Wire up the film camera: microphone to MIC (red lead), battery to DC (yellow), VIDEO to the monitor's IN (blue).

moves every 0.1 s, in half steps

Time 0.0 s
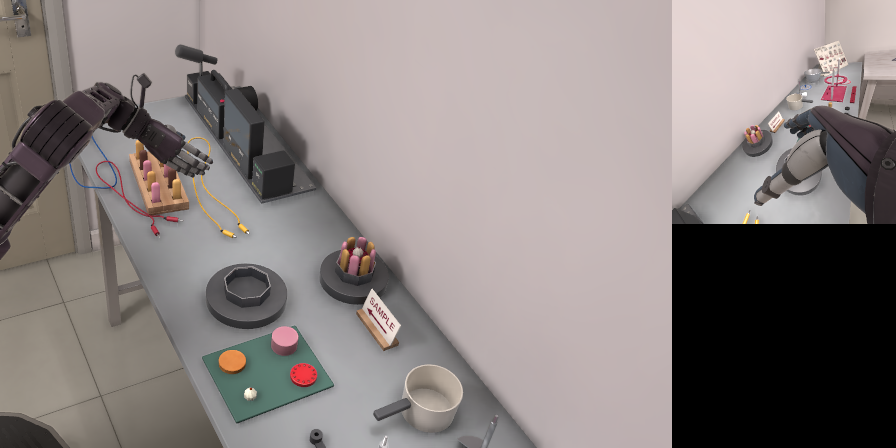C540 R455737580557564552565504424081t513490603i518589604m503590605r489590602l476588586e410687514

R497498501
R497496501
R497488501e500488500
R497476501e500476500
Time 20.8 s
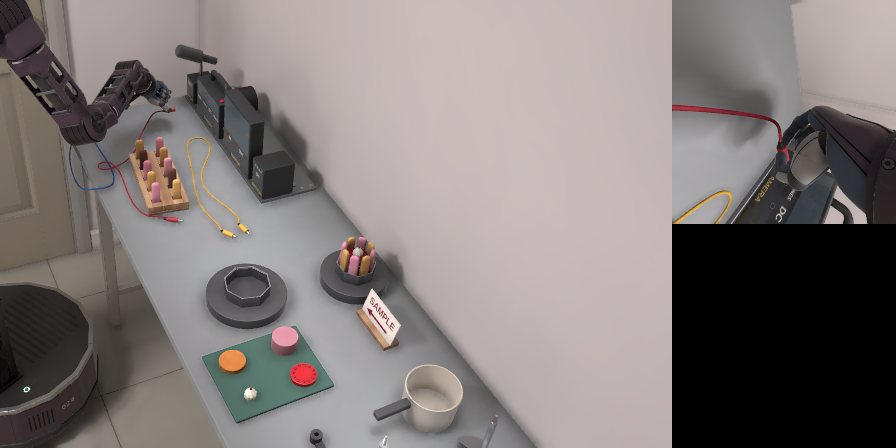C540 R419810727572569504464532587002t514528590i517548592m505538553r491536547l482535543e381769639

R560514574495474502500
R546512558496480503500
R525506534499488502500
hold
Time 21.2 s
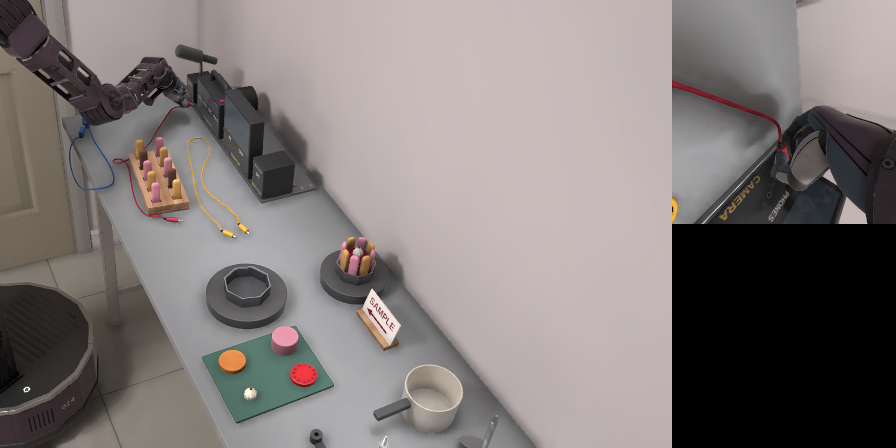C540 R427812738571570511453534582002t514528590i517548592m505538553r491536547l482535543e389762652

Rt502508496i500491494
R498500499t502505498i500494496
Rt502504499i500495497
hold
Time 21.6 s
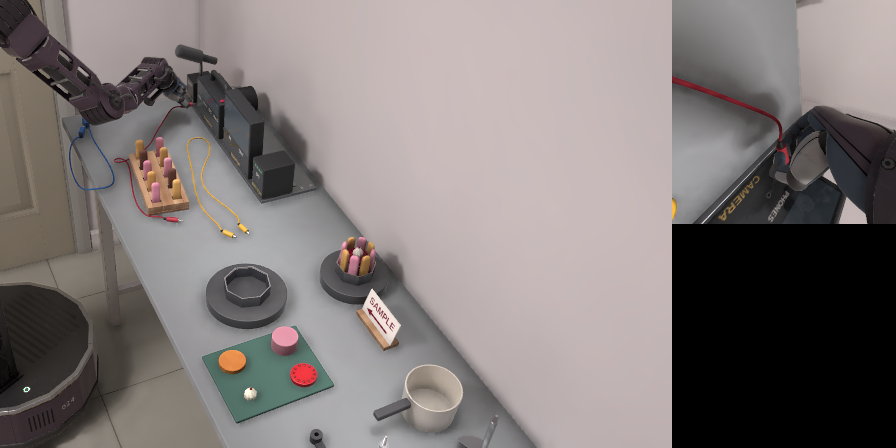C540 R427812737571570511453534582003t516527591i515548592m505538553r491536547l482535543e389762653

Rm500500501
Rt500505498l500499501
hold
hold
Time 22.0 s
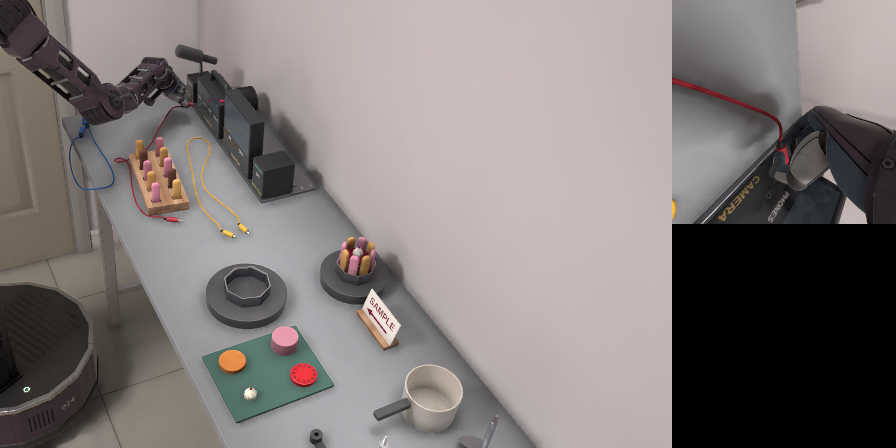C540 R427812738571570511453534582003t516527591i515548592m505538554r491536547l481535543e389762653

R496498498
R497498496
R497498496
hold
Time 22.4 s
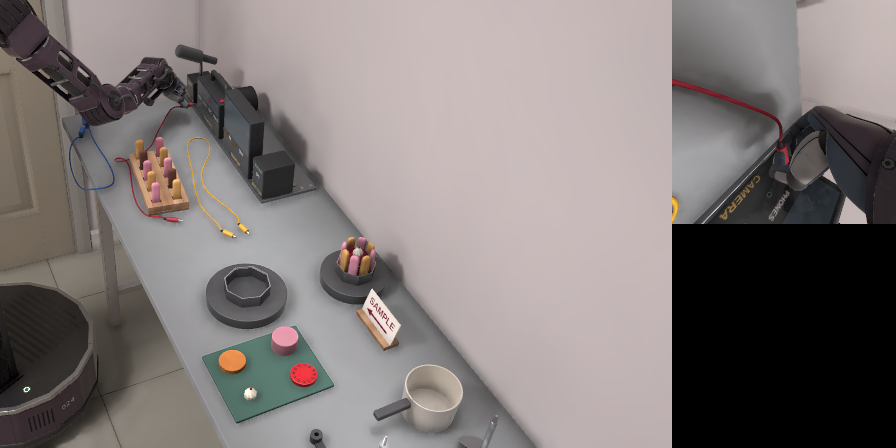C540 R427812737571570511453534582003t516527591i515548592m505538554r491536547l481535544e389762652

hold
hold
R504498505496498503500
R511496506495498504500
R512496506
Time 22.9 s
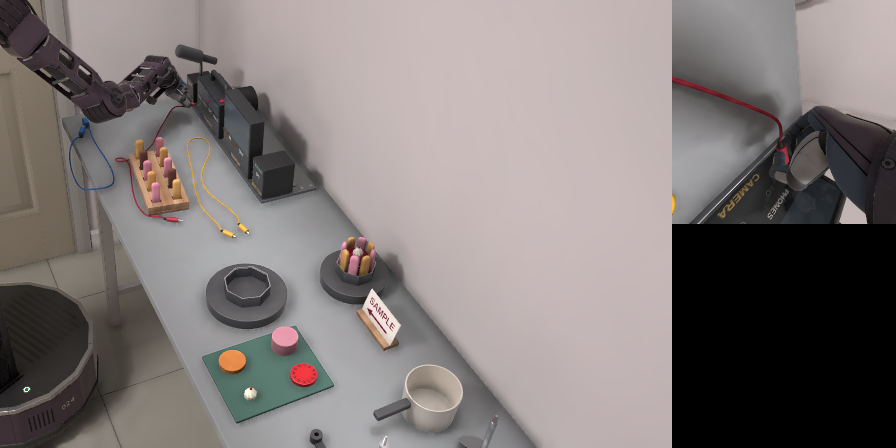C540 R429811738569571511452535581003t516527591i515548592m505538554r491536547l481535544e390761653

R511498506
R510498507
R510496507
R506496505
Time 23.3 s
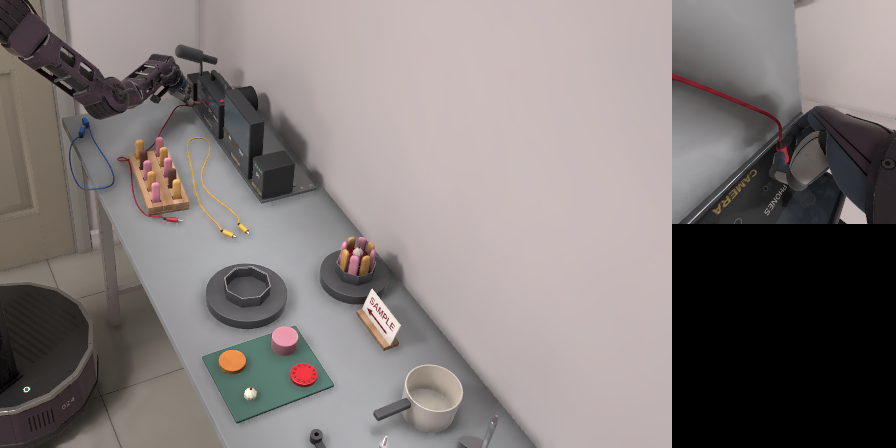C540 R431811739569572511452534581003t516527591i515548591m505538554r491536547l481535544e391759656

Rt499505498l501500500
Rt499506497i501494496
R500500500t499507497i501493496m500500499
Rt500508496i502492495l500500499
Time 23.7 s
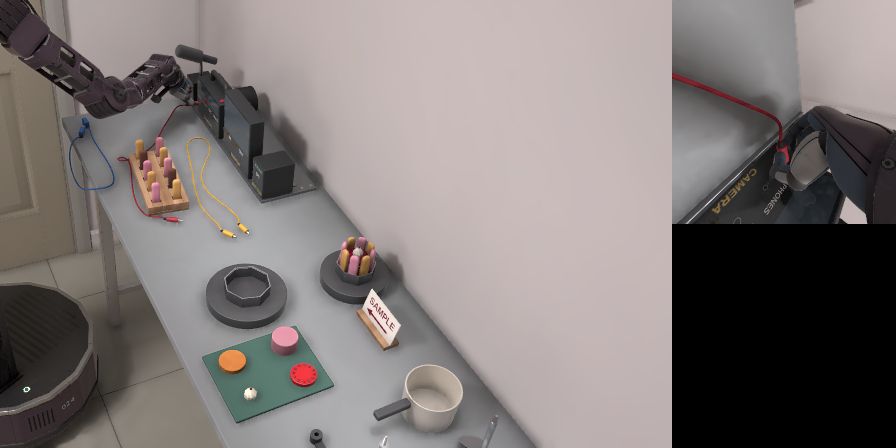C540 R431811739569572511452534581003t515527591i515548591m505538553r491536547l482535543e391759656

Rt500510496i502490495
R502498501t500510495i502490494
R504498502t499507497i501493496
R505498503t499508496i501492495
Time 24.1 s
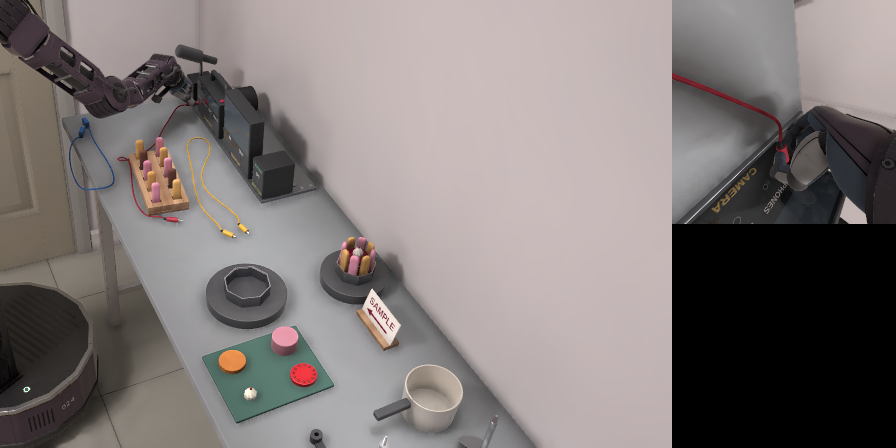C540 R431811739569572511452534581003t515527591i515548591m505538553r491536547l481535543e392759656

R507498504t500509496i502491495
R509498505t500510495i502490494
R511498506
R512498506
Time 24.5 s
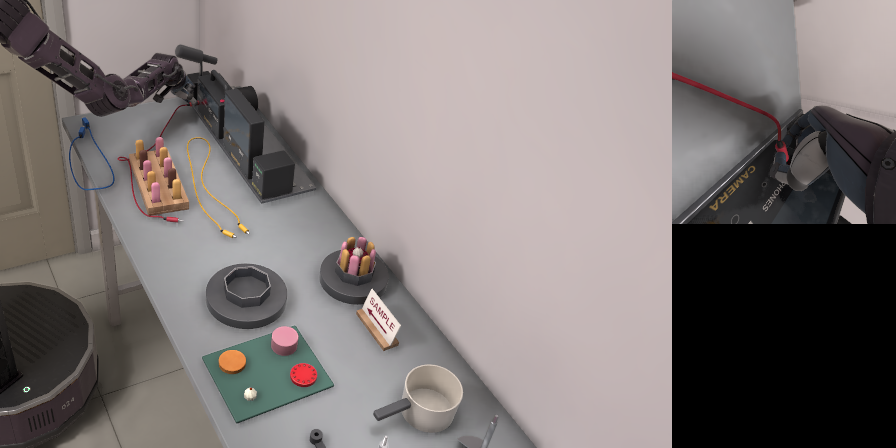C540 R432811740569572511452534581003t515527590i515548591m505538553r491536547l481535543e392758657

R511500506
hold
hold
hold
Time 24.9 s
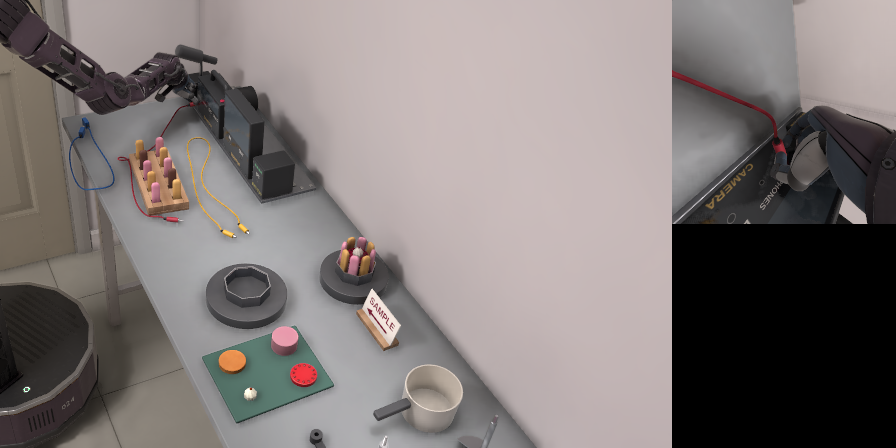C540 R433811741569572511452534581003t514528590i516548591m505538553r491536547l481535543e392758658

R503502499
R504502500
R506502501
R506502501
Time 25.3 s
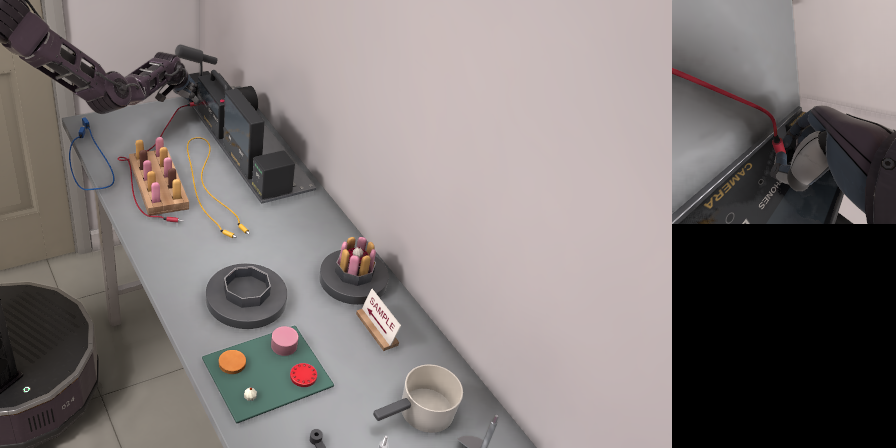C540 R434811741569572511452534581002t514528590i516548591m505538553r491536547l481535543e392757659

R506502501
R506504501
hold
hold
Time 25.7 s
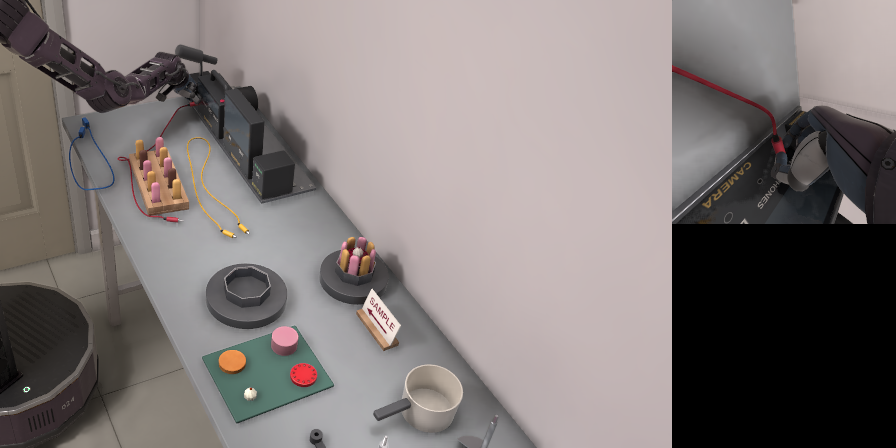C540 R434811741569571511452534581002t514528590i516548591m505538553r491536547l481535542e392757659

R503502499t501509496i502492496
R500500500t501504498i501496498
R498500499t500499500i499500500
R496500498t500497500i499502500
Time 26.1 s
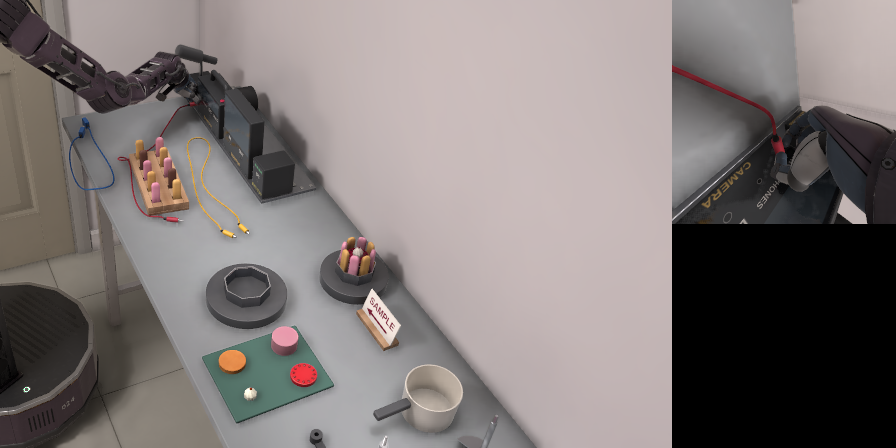C540 R434811741569571511452534581003t514527590i516548591m505538553r491536547l481535542e392757659

Rt500495500i499505500
R497498496t500494500i499508500m500499503r500500501l501499502
Rt500497500m500499506r500498505l501499504
Rm500498506r500499503
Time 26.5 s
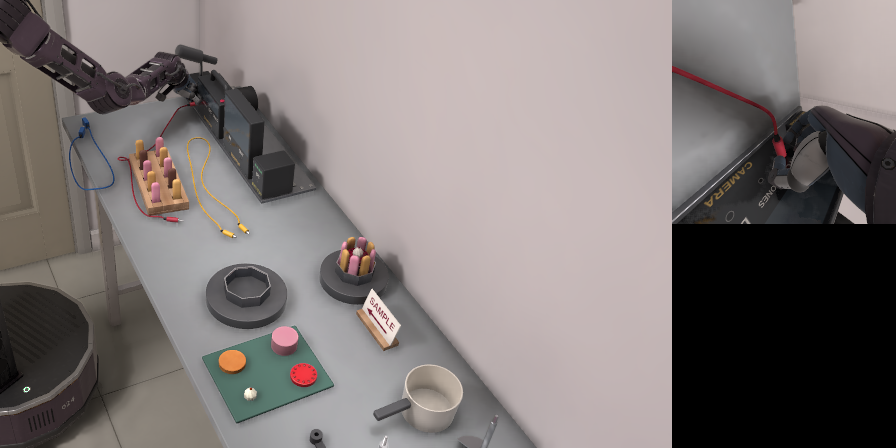C540 R434811741569572511452535581011t514522590i515555591m505537557r491535550l482534545e392757659

Rm500500506r500498505l500499505
Rm500500504r500499504l500499504
Rl500499504
Rm500500502l501500503
Rr500500501
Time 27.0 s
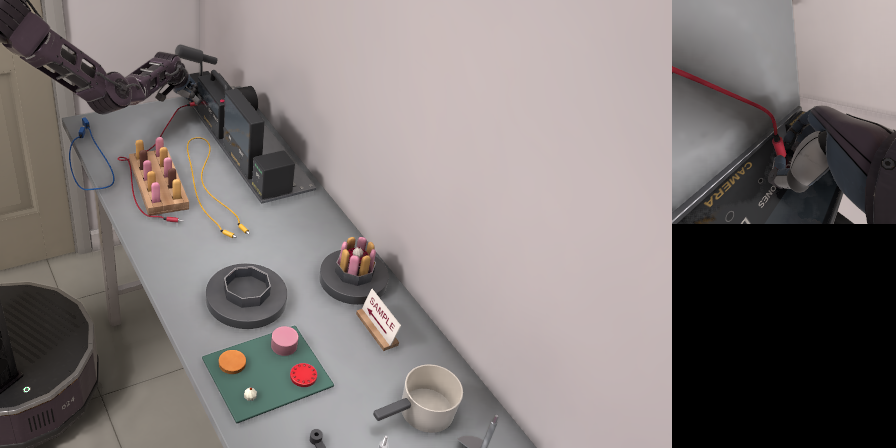C540 R434811741569572511452534581011t514523590i514556591m505536562r491534555l482532550e392757659

R489502494l501501502
R473508486
R467510485l500501500
R474506489l500500499
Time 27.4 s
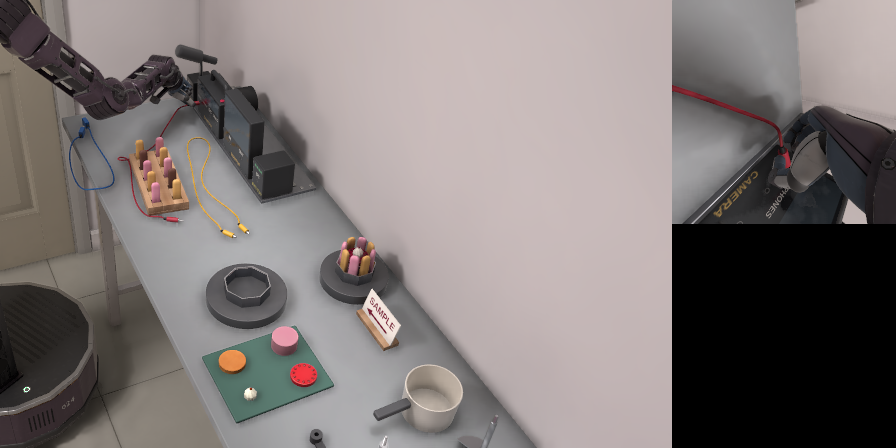C540 R430812739569572511452534581011t514523590i514556591m505536562r491534555l482533551e391760655

R486500497
hold
hold
Rt501504501i501496501
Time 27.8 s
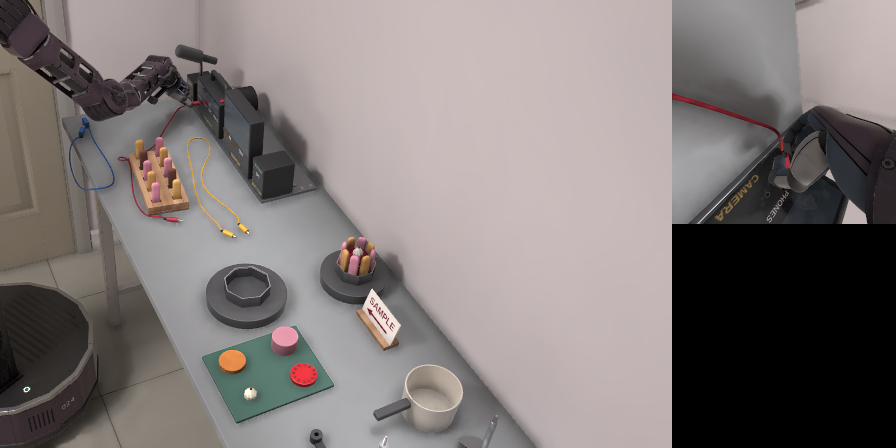C540 R429812739569572511452534581011t514523590i514556591m505536562r491534555l482533551e390760655

hold
Ri500496500
Rt500498500i500495500
Ri500495500
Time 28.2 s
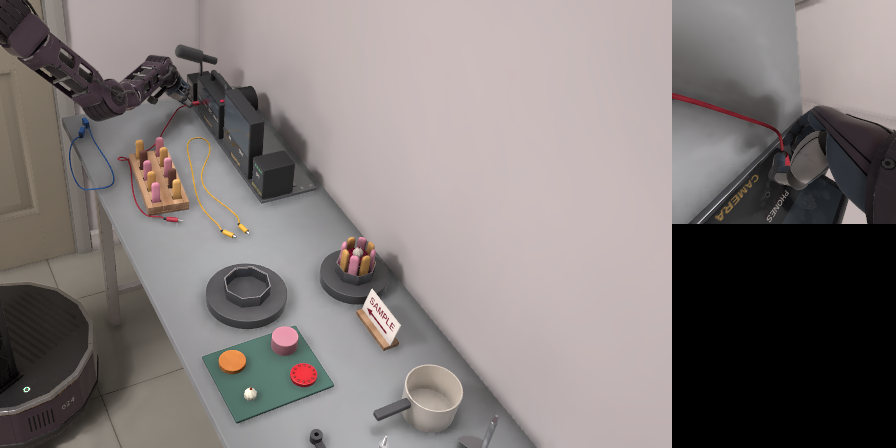C540 R429812739569572511452534581006t515525591i515551592m505536562r491534555l482533551e391760655

Ri501495500
Ri501495500
Ri501495500
Rt500501500i500497500
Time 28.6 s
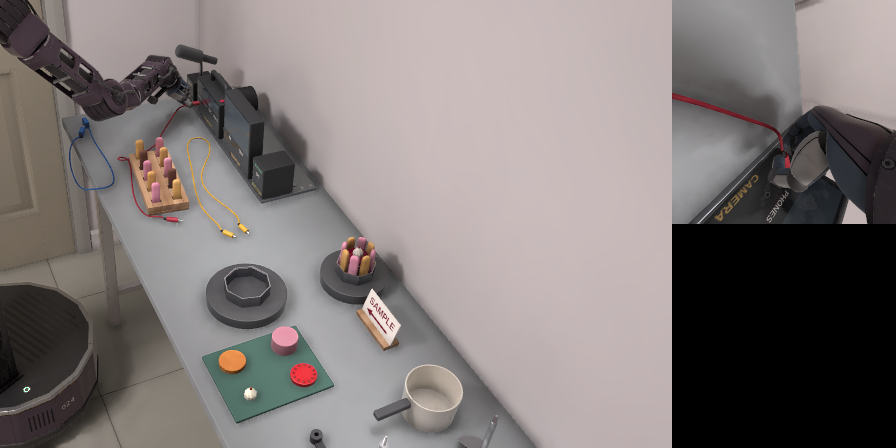C540 R429812739569572511452534581005t515523591i516545592m505536562r491534555l482533551e391760655

Rt500504498i500498498m500500499l500500499
Rt500505500i500495499m500501500
Rt500505500
Rt500499500
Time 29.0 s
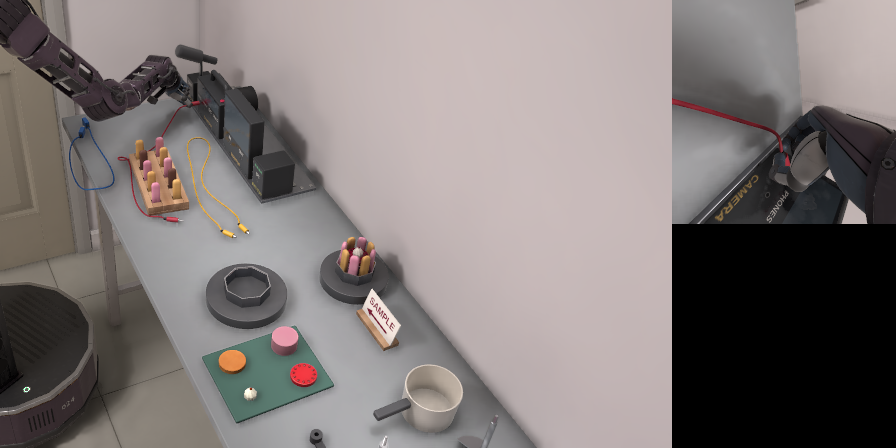C540 R429812738569572511452534581002t515526591i516543592m506537562r491534555l482533550e390760655

R498500499t500503499i501498499
Rt500506498i501496497m500500499r500500499
Rt500508497i501495496m500500497r500500497l501500498
Rt500506498i500496497
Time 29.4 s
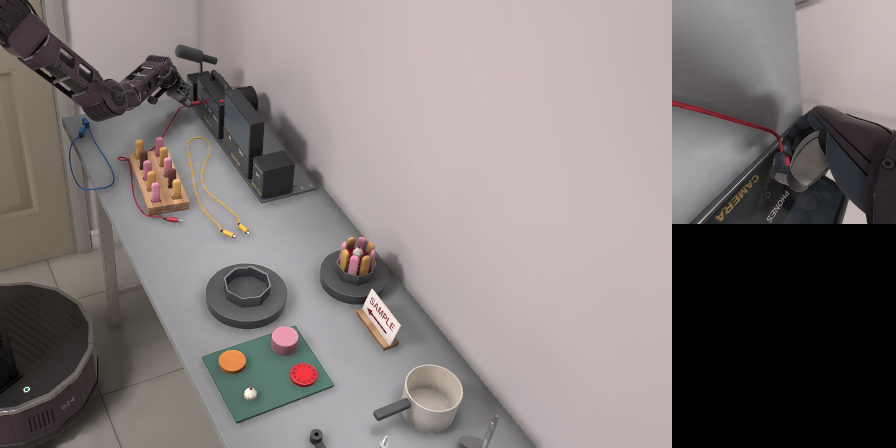C540 R429812738569572511452534581001t515526591i516542592m506537561r491534553l482533549e390760655

R500498500m500500497
R502496501m500500497r500500498l500500498
R504496502i501496498
R506498505m500500498r500501498
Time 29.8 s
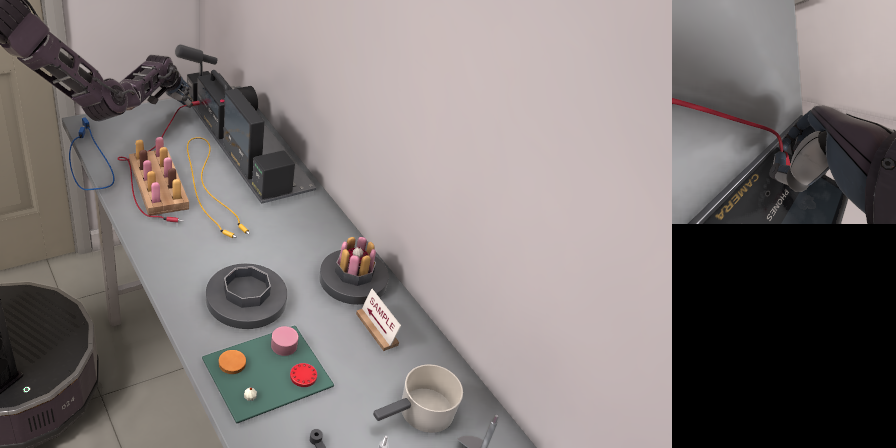C540 R429812738569572510452534581000t515527590i516543591m506537557r491534551l482533547e391760655

R508498506t500506498i501495497m500500498l500501498
R510498507m500500498r500501498
R512500506t499507498i501494497m500500498l501501498
R514500507i501493497m500500498r500501498l500501498
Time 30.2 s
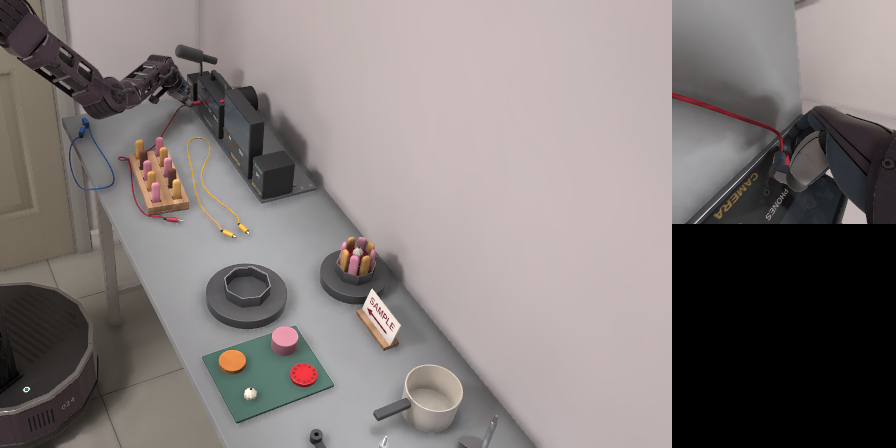C540 R430812739569572510452534581000t516527590i516542591m506537555r492535549l482534545e391760656

R515498510t499508497i501493496m500500498r500501498
R515498510
Rm500500499
Rr500501499l500500499
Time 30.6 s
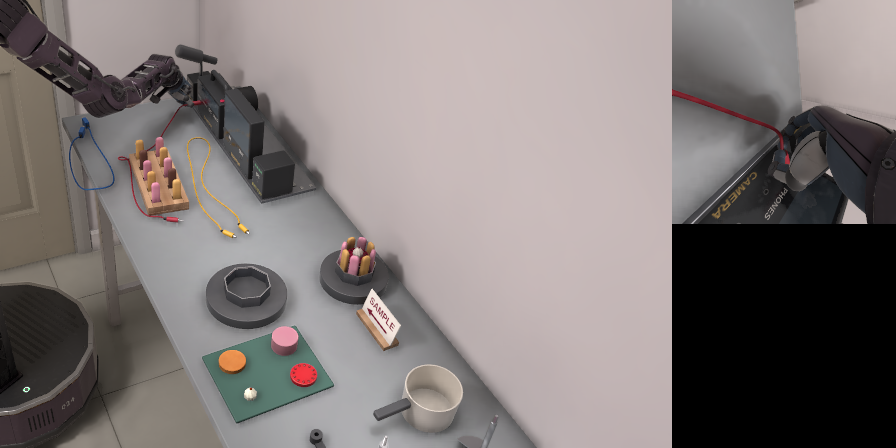C540 R430812739569572510452535581000t517528589i518542591m506537553r492536548l482535543e391759657

hold
hold
R516498508
hold
R509498505
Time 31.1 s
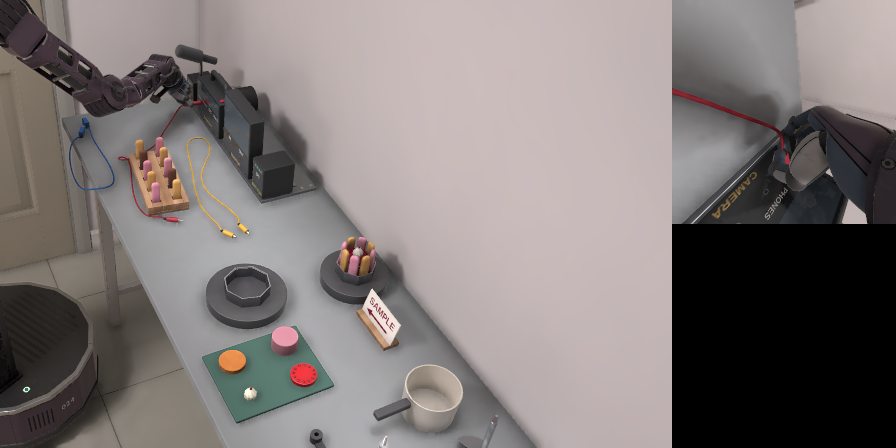C540 R430812739569572510452535581000t517528589i518543591m506537553r492536547l481535543e391759657

R502498501
R496500498
R493500496t498507498m500501499
R493500496
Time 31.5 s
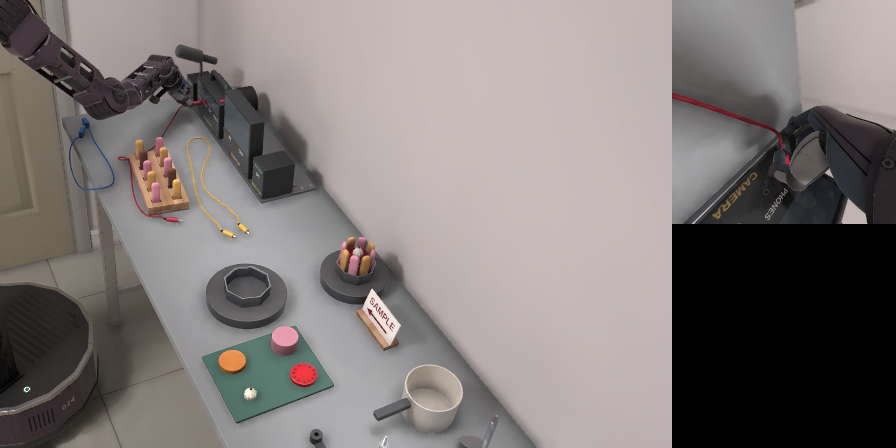C540 R430812739569571511452534581000t516528590i518542591m506538553r492536547l481535543e391760656

Rt499506498i499494497
hold
hold
Rt499507497i499493495
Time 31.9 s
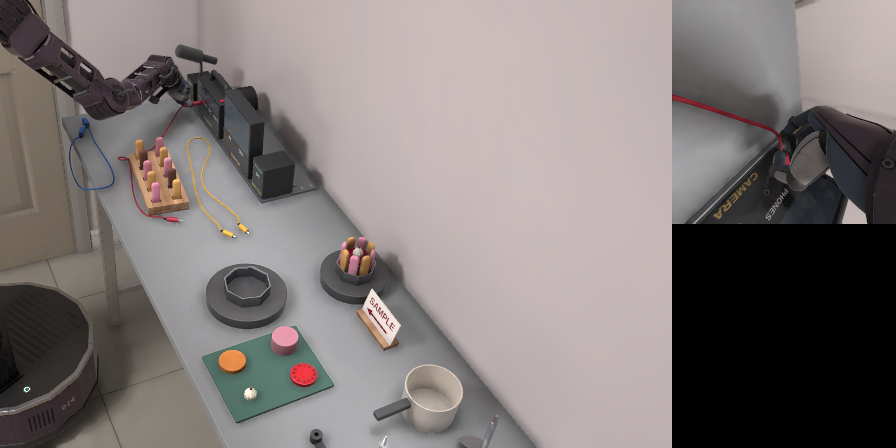C540 R430812739569572511452534581000t516528590i519542592m506538552r492536547l481535543e391760655

Ri499494496m500499501l500500501
R494498499t499503499i499499498m500499504r500500502l501499503
Rt499499500i498508500m500500506r500497505l501498506
Rt499498500i499510500m499499509r500498507l501499504
